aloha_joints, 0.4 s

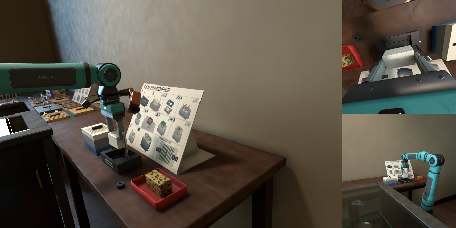R joints -5 -17 113 0 84 0, 484 38 124, 0 0 -100, -9 100 0, 78. Camera 250 -765 407, 50 82 -27, 84 -54 -10
[-0.089, -0.290, 1.968, 0.000, 1.463, -0.002, 0.71]

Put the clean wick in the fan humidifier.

[-0.089, -0.285, 2.065, 0.000, 1.357, -0.001, 0.70]
